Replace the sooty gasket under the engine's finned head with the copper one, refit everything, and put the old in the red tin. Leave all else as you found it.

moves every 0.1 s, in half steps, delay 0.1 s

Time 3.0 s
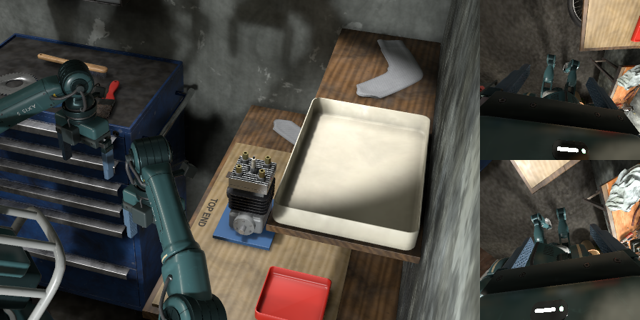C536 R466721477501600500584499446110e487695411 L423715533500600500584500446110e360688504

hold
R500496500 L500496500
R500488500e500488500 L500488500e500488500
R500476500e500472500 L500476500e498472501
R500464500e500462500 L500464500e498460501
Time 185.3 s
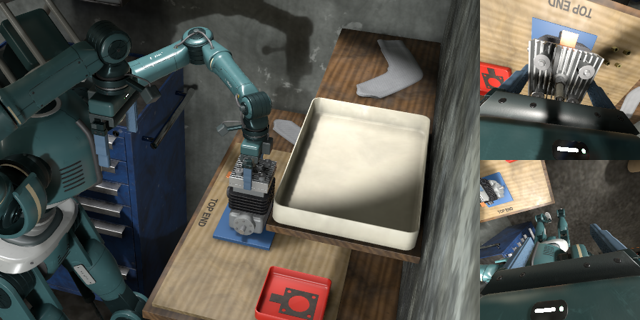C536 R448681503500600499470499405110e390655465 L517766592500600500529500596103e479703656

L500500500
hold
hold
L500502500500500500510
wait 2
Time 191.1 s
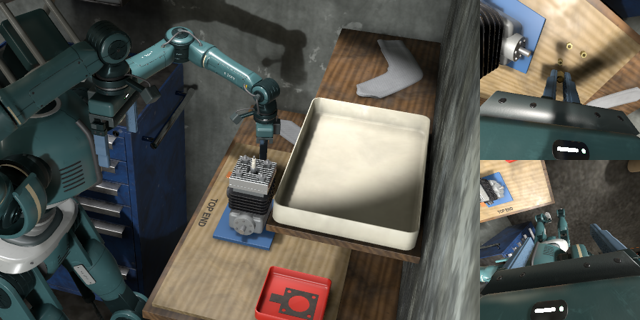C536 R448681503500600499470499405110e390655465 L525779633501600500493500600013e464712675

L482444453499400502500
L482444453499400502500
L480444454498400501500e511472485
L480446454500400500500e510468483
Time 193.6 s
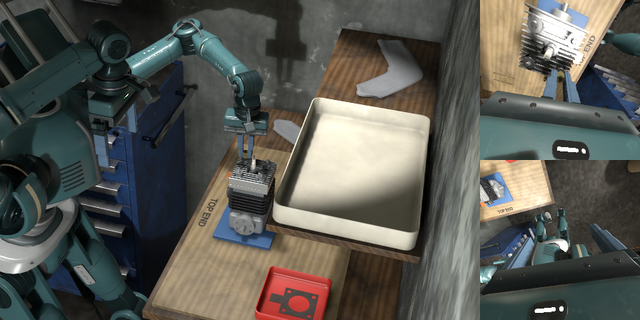C536 R448681503500600499470499405110e390655465 L512756601500600500404500526013e472701665

L500504500501612498500
L500504500499612498500
L500504500501612498500
L500504500501612498500e501506502
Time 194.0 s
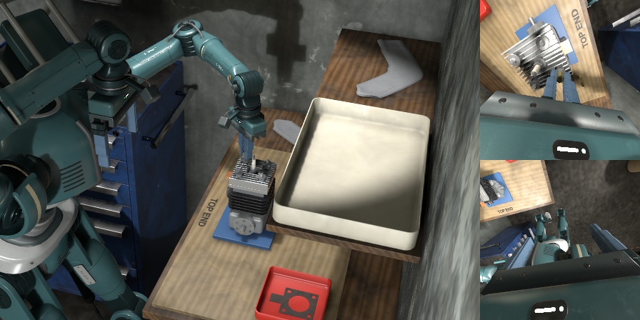C536 R448681503500600499470499405110e390655465 L512756601500600500455500589013e472702665

L500504500499612498500
L500504500499612498500
L500504500499614498500e499504502
L500504500499612498500
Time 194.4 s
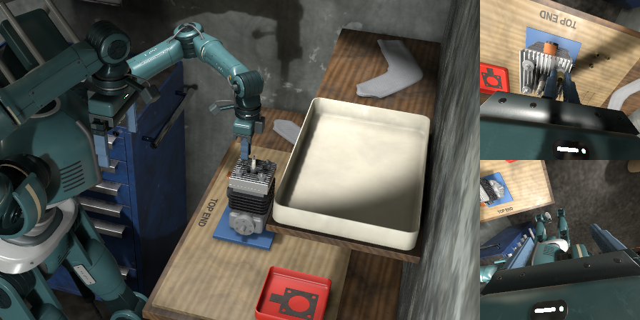C536 R448681503500600499470499405110e390655465 L512756601500600500536500593013e473704665

L500504500499612498500
L500504500499614498500
L500504500499612498500e499502502
L501504502499612498500
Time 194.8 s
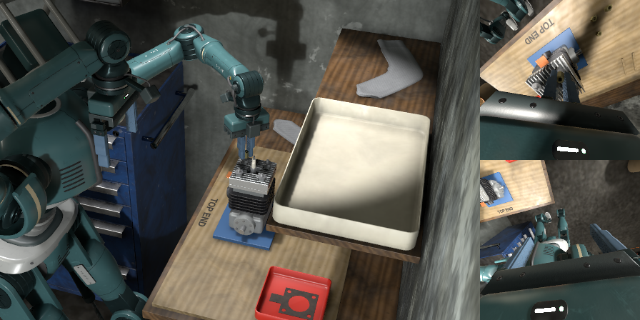C536 R448681503500600499470499405110e390655465 L512756601500600500593500536013e473705665

L501504502499612498500
L501504502501612498500
L501504502501612498500
L501504502499612498500e500502500
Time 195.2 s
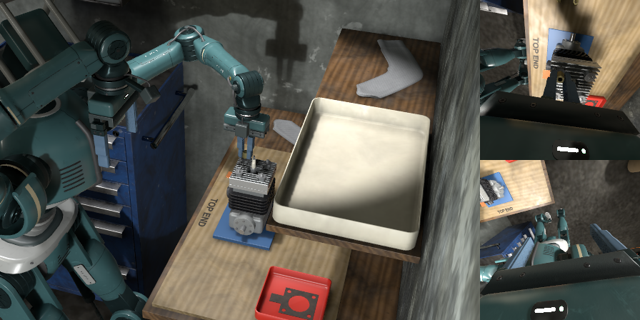C536 R448681503500600499470499405110e390655465 L512756601499600500589500455013e473706665

L501504502501612498500
L502504501501612498500
L502504499499612498500
L502504499499612498500e500502500
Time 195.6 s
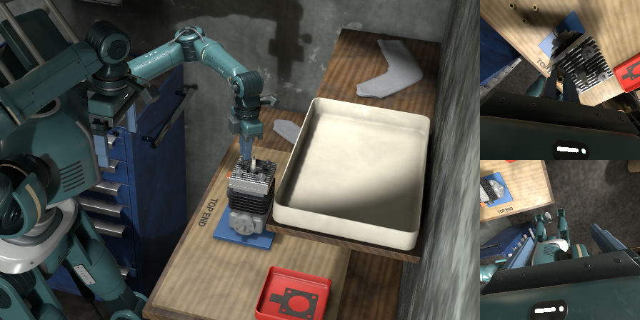C536 R448681503500600499470499405110e390655465 L512756601499600500525500403013e474707665

L502504499499610498500
L502504499499596498510
L502504499499520498509
L502502499499436498500
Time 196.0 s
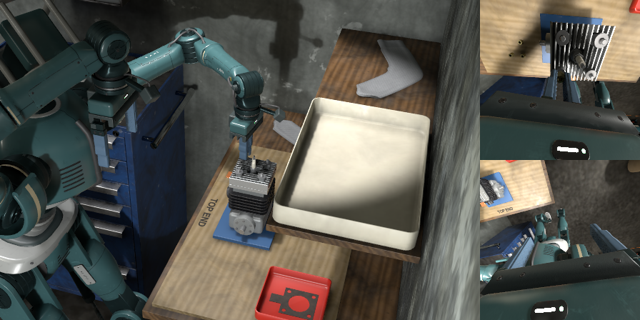C536 R448681503500600499470499405110e390655465 L512756601499600500449500414013e474707665

L500498500499396498500e497494503
L500498500500390500500
L500500500498390501500
L500500500498388501500e498494501
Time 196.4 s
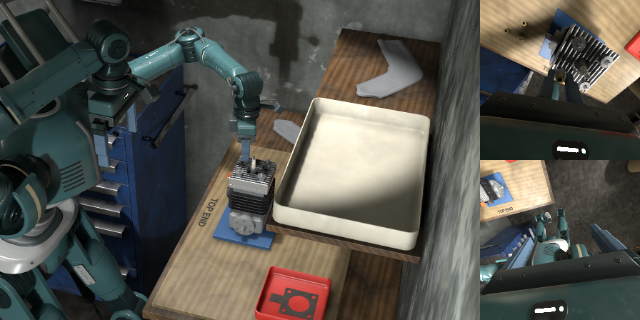C536 R448681503500600499470499405110e390655465 L512757601500600500509501400022e474707665

L500500500498390501500
L500500500500388500500
L500500500501388502500e498492501
L500500500498390501500
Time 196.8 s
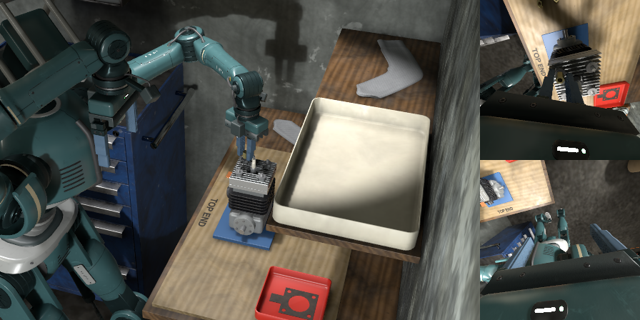C536 R448681503500600499470499405110e390655465 L512757601500600500581500441022e473706665

L500500500498388501500
L500500500498388501500
L500500500500390500500e499490498
L500500500501390502500
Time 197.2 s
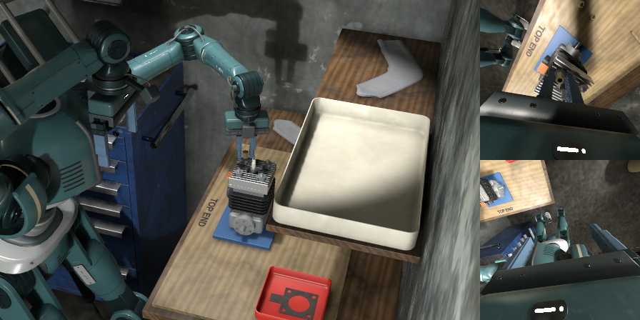C536 R448681503500600499470499405110e390655465 L512757601500600500598500520022e473705665

L500500500498388501500
L500500500498388501500
L500500500500388500500e498488499
L500500500501388502500
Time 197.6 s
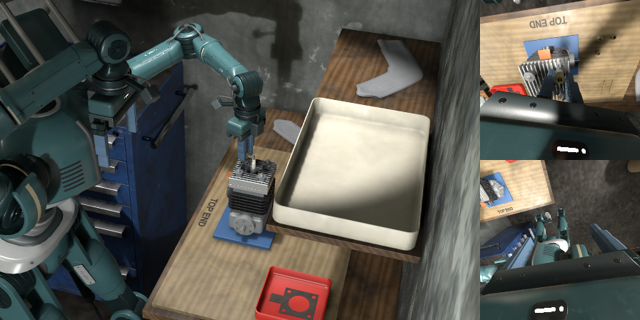C536 R448681503500600499470499405110e390655465 L512757601500600499551500586022e473704665

L500498500500388500500
L500500500498388501500
L500500500498388501500
L500500500499388502500e499492498
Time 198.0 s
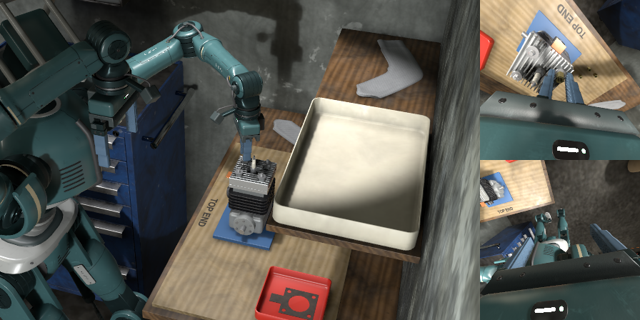C536 R448681503500600499470499405110e390655465 L512757601500600500470500595022e472702665

L500500500501390502500
L500500500500388500500
L500500500500390500500e498490499
L500500500498406501478
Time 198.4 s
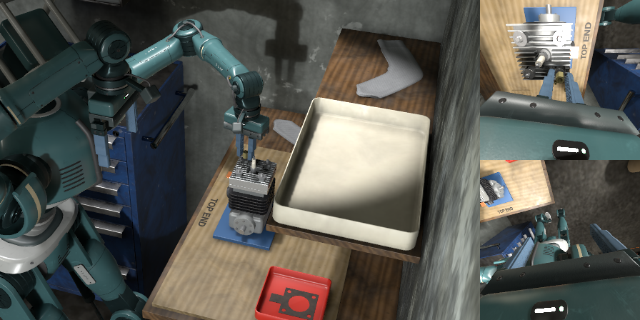C536 R448681503500600499470499405110e390655465 L512757601500600500409500541022e472701665

L500500500500482500500
L500500500502564499500
L500500500502602499500
L500500500500610500500e501504502
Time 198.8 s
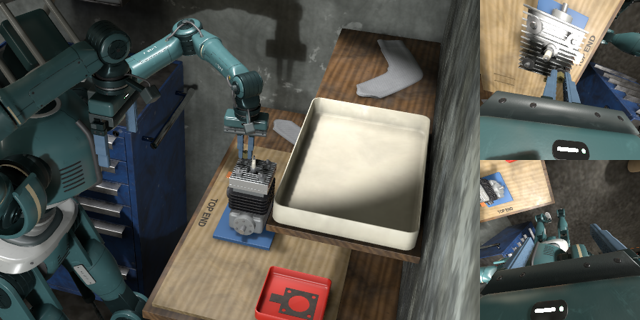C536 R448681503500600499470499405110e390655465 L512757601500600500404500527013e472701665

L500500500501612498500
L500500500501612498500
L500500500499612498500
L500500500499610498500e500504500
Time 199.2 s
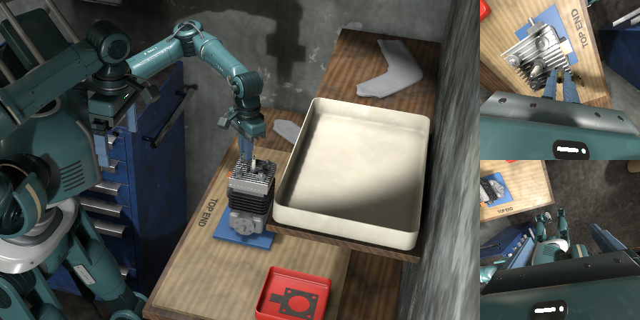C536 R448681503500600499470499405110e390654465 L512757601500600500456500590013e473702665

L500500500501610498500
L502500499499612498500
L502500499499612498500e500500500
L500500500499612498500
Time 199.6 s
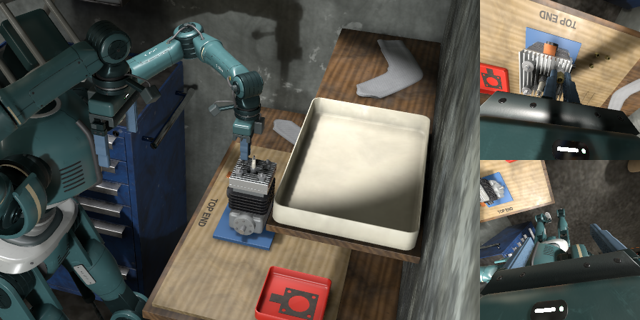C536 R448681503500600499470499405110e390655465 L512757601500600500536500593013e473704665

L500500500499610498500
L500500500499612498500
L500500500499612498500
L500500500499610498500e500502500
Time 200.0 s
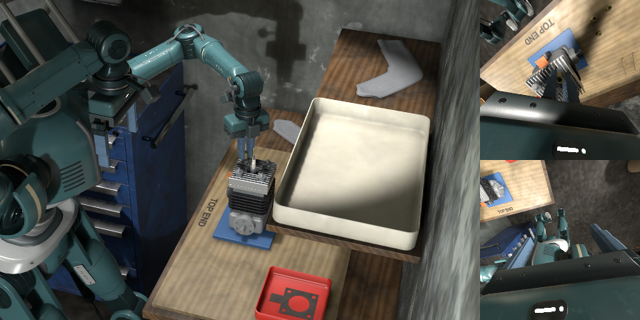C536 R448681503500600499470499405110e390655465 L512757601499600500594501535013e473705665

L500500500499612498500
L500500500499610498500
L500500500499610498500
L500500500499610498500e500502500
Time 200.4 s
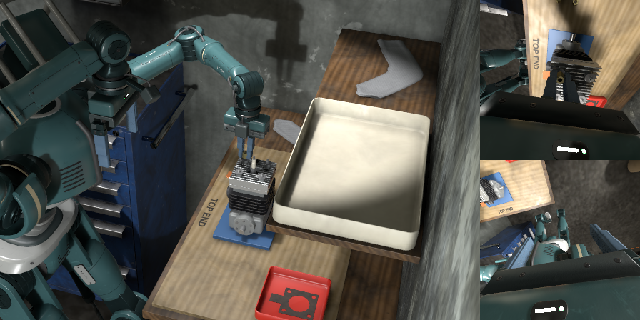C536 R448681503500600499470499405110e390655465 L512757601499600500589501454013e473706665

L500500500499612498500
L500500500499612498500
L500500500499612498500
L500500500499612498500e499500502
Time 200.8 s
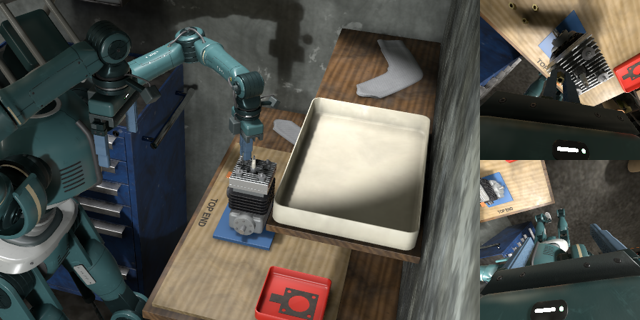C536 R448681503500600499470499405110e390655465 L512757601499600500526501403013e474707665

L500500500499610498500
L500500500499604496500
L500500500499564498500
L500500500499522498500
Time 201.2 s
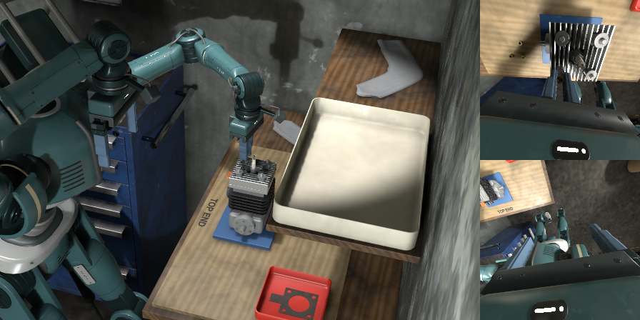C536 R448681503500600499470499405110e390655465 L512757601499600501447500415013e474708665

hold
hold
L500500500500454500510
L500500500500408500509e498492501
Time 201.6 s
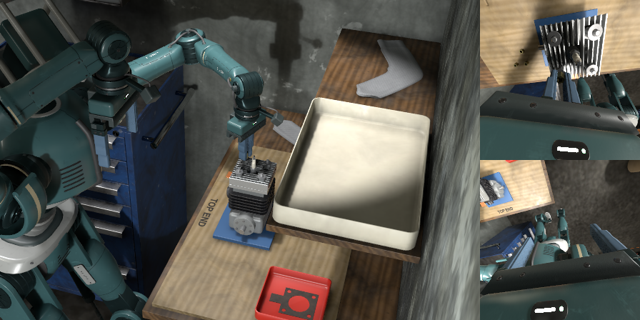C536 R448681503500600499470499405110e390655465 L512757601500600500439500421013e474708665

L500500500498390501500
L500500500498390501500
L500500500500388500500
L500500500500388500500e498492501
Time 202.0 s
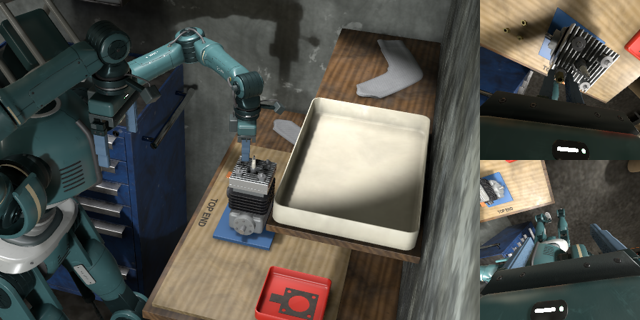C536 R448681503500600499470499405110e390655465 L512757601499600500509500400022e473707665

L500500500500388500500
L500500500498390501500
L500500500498390501500
L500500500498390501500e498494501
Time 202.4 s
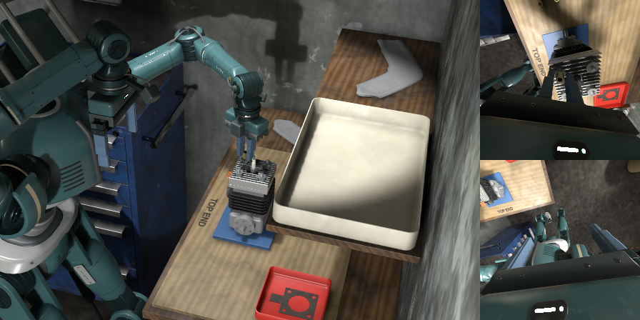C536 R448681503500600499470499405110e390655465 L512757601500600500580500441022e473706665

L500500500500390500500
L500500500501388502500
L500500500499388502500e499494498
L500500500498388501500
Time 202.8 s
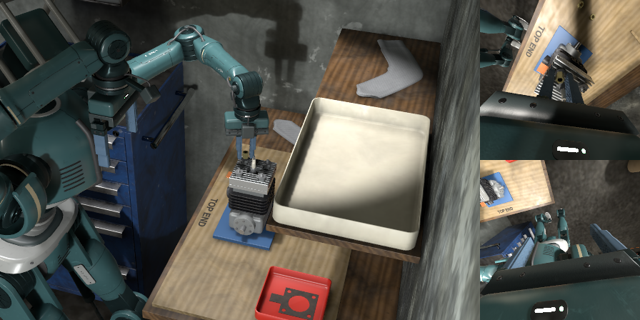C536 R448681503500600499470499405110e390655465 L512757601500600500598500520022e473705665

L500500500500388500500
L500500500500390500500e499492498
L500500500500390500500
L500500500498390501500
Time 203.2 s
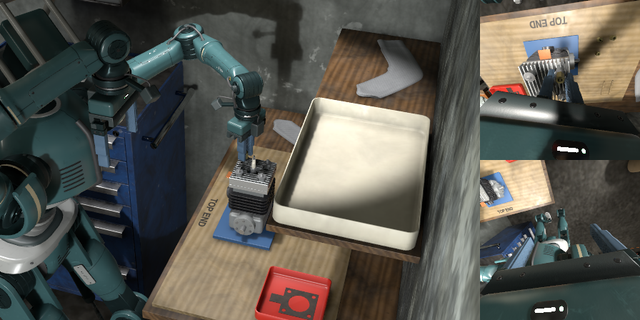C536 R448681503500600499470499405110e390655465 L512757601500600500550500586022e473704665

L500500500498390501500e499494498
L500500500500390500500
L500500500501388502500
L500500500499388502500e498488499
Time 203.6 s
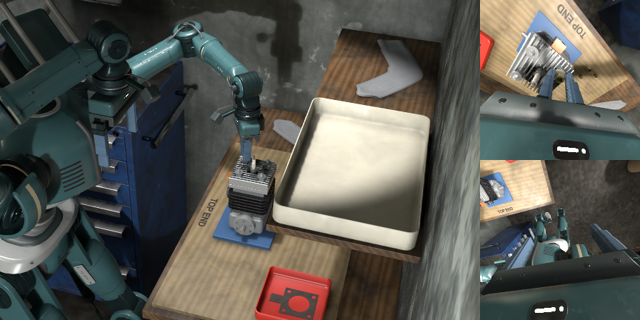C536 R448681503500600499470499405110e390655465 L512757601501600500470500595022e472703665

L501500502498388501500
L500500500500388500500
L500500500500388500500
L500500500500404500478
